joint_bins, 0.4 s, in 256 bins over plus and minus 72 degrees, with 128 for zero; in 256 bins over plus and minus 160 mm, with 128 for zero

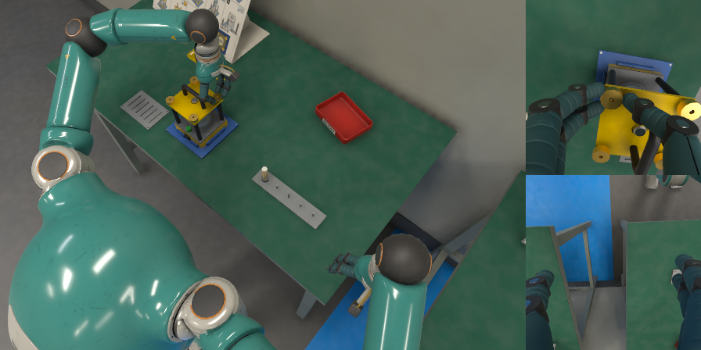R joints 115 127 -55 119 122 -108 -61, 322 -427 203, 1 1 -100, 0 100 1, 126, tips 0 -75 146, 12 74 147, -12 74 147. L joints 132 68 -74 100 -71 100 -111, 509 164 153, 0 0 -100, -99 -10 0, 18, tips 0 18 146, 12 -17 147, -12 -17 147. Torso joints 322. Base. Camera 97 -376 968, 33 31 -89, 65 -76 -2

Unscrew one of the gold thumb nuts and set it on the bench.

128 128 128 128 128 128 128 255 128 128 128 128 128 128 128 128 128 131 128 123 128 130 126 193 0 128 116 122 128 136 124 128 136 124 128 128 128 128
